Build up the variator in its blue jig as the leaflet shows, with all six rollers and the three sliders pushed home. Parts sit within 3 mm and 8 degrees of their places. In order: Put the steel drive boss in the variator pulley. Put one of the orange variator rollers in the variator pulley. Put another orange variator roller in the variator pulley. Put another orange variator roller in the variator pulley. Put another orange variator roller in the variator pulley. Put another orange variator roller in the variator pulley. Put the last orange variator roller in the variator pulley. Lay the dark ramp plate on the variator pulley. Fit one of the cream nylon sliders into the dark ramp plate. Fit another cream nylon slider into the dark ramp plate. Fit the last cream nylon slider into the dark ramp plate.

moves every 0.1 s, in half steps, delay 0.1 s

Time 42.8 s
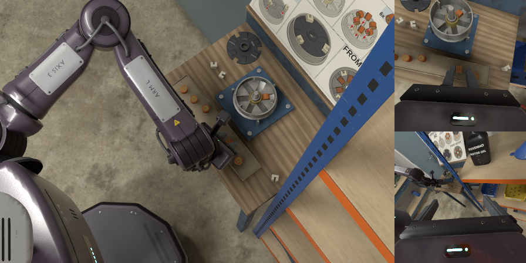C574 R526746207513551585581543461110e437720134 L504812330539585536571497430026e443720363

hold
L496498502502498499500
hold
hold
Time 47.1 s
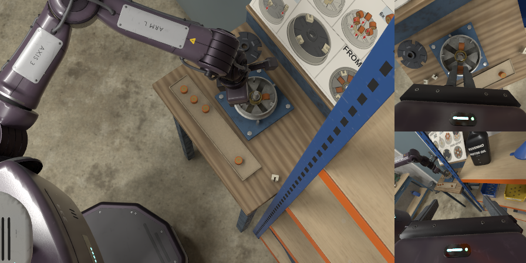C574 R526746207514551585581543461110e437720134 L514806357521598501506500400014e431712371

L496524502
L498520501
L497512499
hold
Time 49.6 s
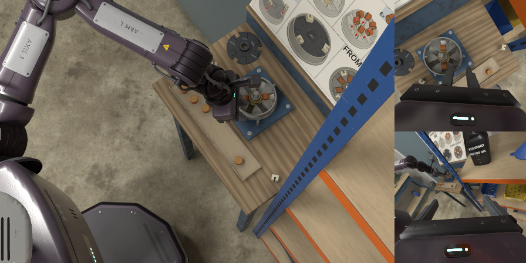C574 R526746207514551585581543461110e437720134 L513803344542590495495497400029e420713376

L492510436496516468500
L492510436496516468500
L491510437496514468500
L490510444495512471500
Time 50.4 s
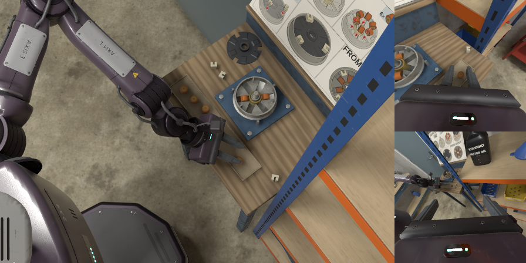C574 R526746207513551585581543461110e437720134 L511809320573566481475500403029e412727381

L497504499
hold
hold
hold
L498514501
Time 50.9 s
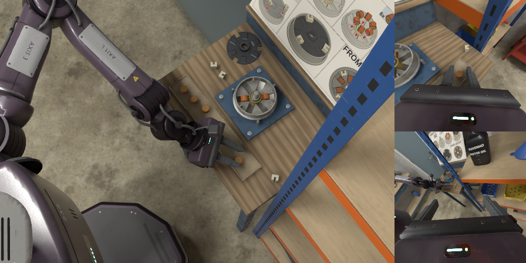C574 R526746207513551585581543461110e437720134 L511811319574564481475500403029e412729381

L498526501
L498526501
L498520501
L497516499
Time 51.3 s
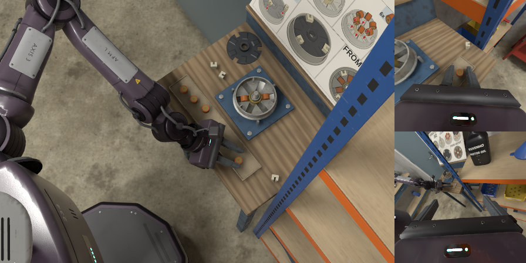C574 R526746207514551585581543461110e437720134 L511816319574564481475500403029e413731380

L497512499500500500480
hold
L496502502
hold
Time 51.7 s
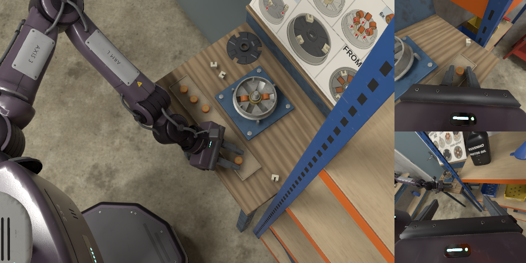C574 R526746207513551585581543461110e437720134 L511819318574565481475500403029e414733380

hold
hold
hold
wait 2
L499484503
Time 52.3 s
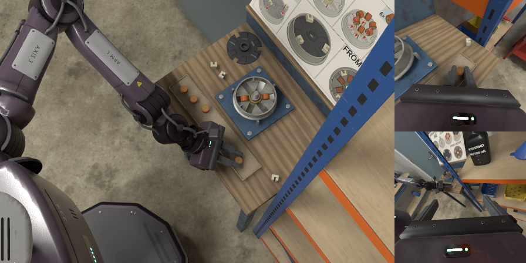C574 R526746207514551585581543461110e437720134 L511819319574565481475500403019e414733380

L500470504
L501464506
L502464508494496501500
L499476507464474513500
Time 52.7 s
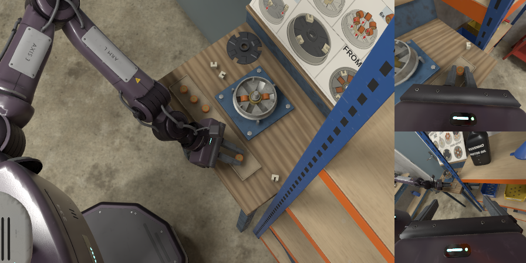C574 R526746207513551585581543461110e437720134 L511814319574564481475500403019e412731380

L497492504435452527500
L497500504424440532500
L497502504423436535500
L498502501426436536500
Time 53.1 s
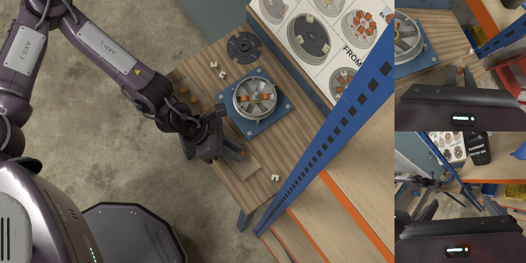C574 R526746207514551585581543461110e437720134 L512811321570567476509459409019e409732381

L498500501427436538500e500508500
L496498502428434539500
L496498502431432540500
L496500502433430544500
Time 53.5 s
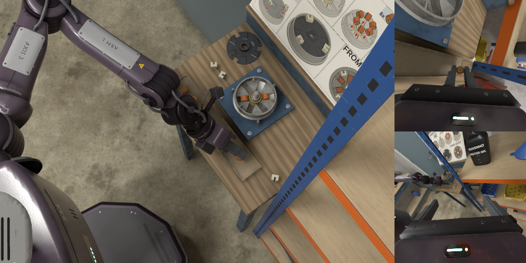C574 R526746207513551585581543461110e437720134 L511811321563571470560430461019e408735381

L496500502434430545500
L496500502436430546500
L496500502436430546500e507510496
L496500502440428549500
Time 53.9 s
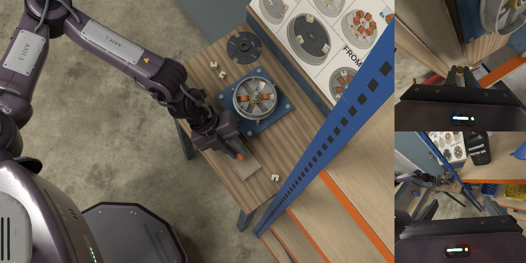C574 R526746207513551585581543461110e437720134 L511812321556575465582454533019e408739380

L496502502445434546500
L496516500466458530500
L497528499
L497528499
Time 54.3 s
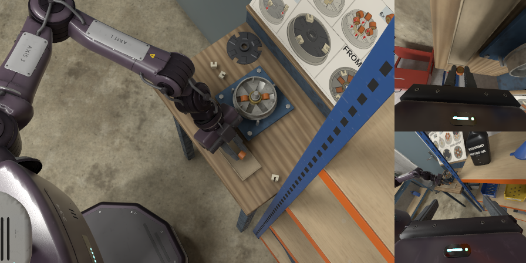C574 R526746207513551585581543461110e437719134 L511814321550577460564499577019e410742380

L496522502
L496516502
L498514501499500498510
L498508501499498498507
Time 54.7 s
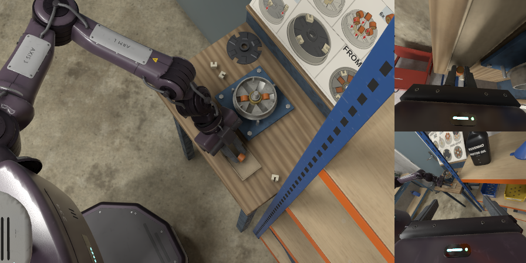C574 R526746207513551585581543461110e437719134 L511819321549577460563500577019e410744379

hold
L498498501500500500500
L498496501
L498484501504498500500
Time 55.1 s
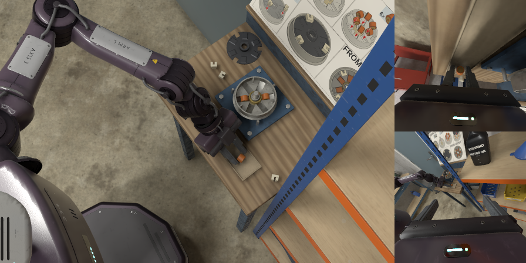C574 R526746207514551585581543461110e437719134 L511820321550577460563500578026e410745379

L499474498510496501500
L500476496515492503500e521482497
L500482496518490504500e529480495
L502488495518490504500
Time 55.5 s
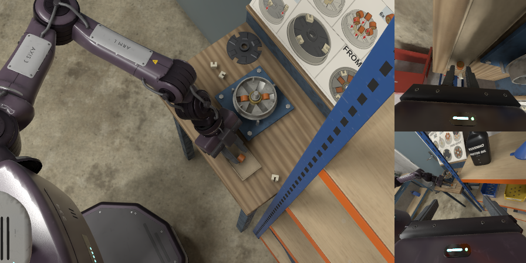C574 R526746207513551585581543461110e437719134 L511816321550580467560495580026e412742379

L500490496520496503500
L498494496534526495500
L498498501551556488500
L498500501558570489500
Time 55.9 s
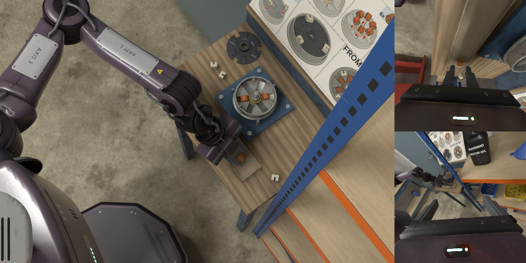C574 R526746207513551585581543461110e437720134 L512814320549585481563480575026e419739377

L498500501559574491500e538468486
L498500501557574492500
L498498501558574493500
L497498499558574498500
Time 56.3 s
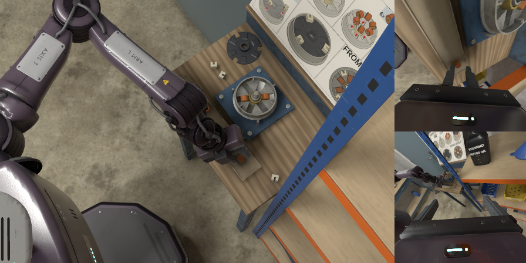C574 R526746207513551585581543461110e437719134 L512815320548587492587453516026e426733375

L499498498556574502500e544462476
L498500501557574503500
L498498501553568505500
L496496502543536508500
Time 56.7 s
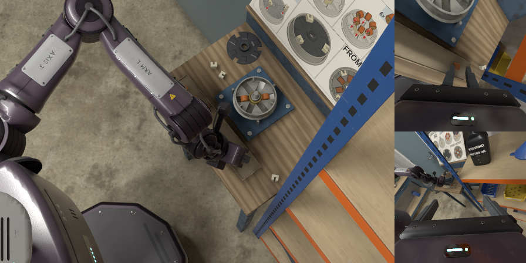C574 R526746207514551585581543461110e437719134 L512815320547588504576462447026e434725370

L497494504534500509500
L499494503531486506500
L498492501528484505500e562488430
L496490500525484504500e553482430
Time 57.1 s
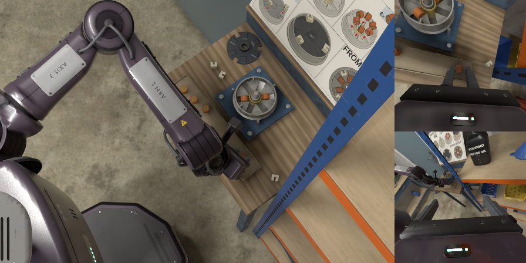C574 R526746207514551585581543461110e437719134 L512814320542588524570486430026e446721360

L496490500520488503500e542476436
L496494502513492502500e529478450
L497498504508494502500
L496498502e510494481
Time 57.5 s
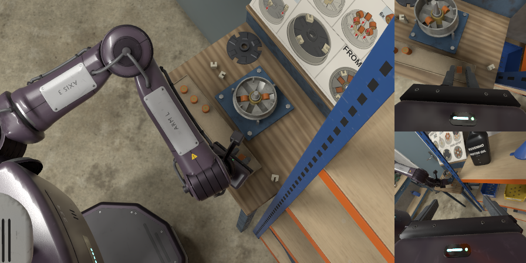C574 R526746207513551585581543461110e437720134 L512812320537584540576497435026e456716347

hold
hold
hold
hold
L498512501500502500500e504496491
